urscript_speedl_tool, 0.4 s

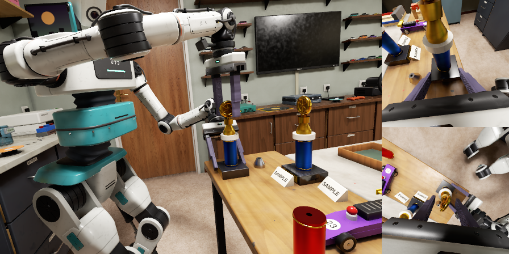R 105 90 616, 0 100 0, -52 0 85, 64. L 102 271 642, 8 69 -72, -99 0 -11, 85. Camera 1031, -2 20 98, 99 10 0

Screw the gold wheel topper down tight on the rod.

speedl(in_tool([-0.001, 0.000, -0.002, 0.01, 0.01, -2.00]), a=5) # right
rq_move(127) # right
speedl(in_tool([0.000, 0.000, 0.000, 0.00, 0.00, 0.00]), a=5) # left
rq_move(114) # left
